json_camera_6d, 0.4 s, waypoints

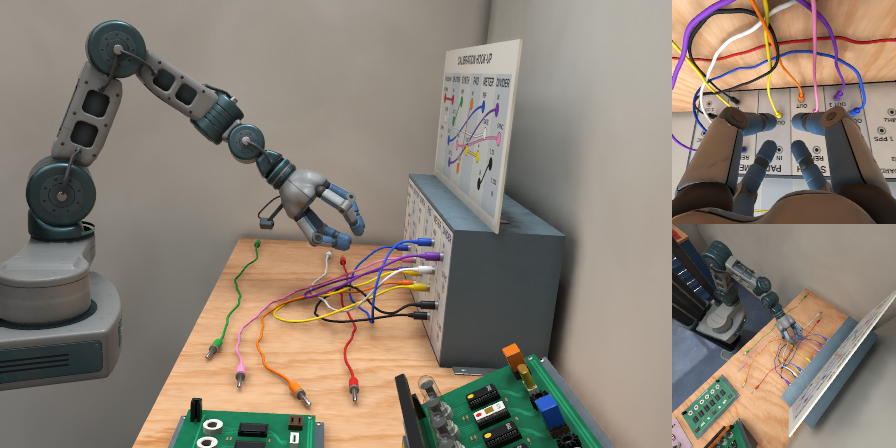R 26 18 1240, 75 65 7, 54 -67 51, 34, tips 0 -26 158, 27 0 158, 0 26 158, -27 0 158. Base. Camera 447, 6 -97 -23
{"arm": {"position": [0.026, 0.018, 1.240], "rotation": [-0.380, 0.349, 0.857, 0.535, -0.672, 0.512], "gripper": 0.034, "thumb": [0.000, -0.026, 0.158], "index": [0.027, 0.000, 0.158], "middle": [0.000, 0.026, 0.158], "ring": [-0.027, 0.000, 0.158]}, "base": [0.000, 0.000, 0.000]}

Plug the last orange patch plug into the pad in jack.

{"arm": {"position": [-0.039, 0.049, 1.095], "rotation": [-0.049, 0.327, 0.944, 0.800, -0.553, 0.233], "gripper": 0.034, "thumb": [0.000, -0.027, 0.157], "index": [0.027, 0.000, 0.158], "middle": [0.000, 0.027, 0.158], "ring": [-0.027, 0.000, 0.158]}, "base": [0.000, 0.000, 0.000]}
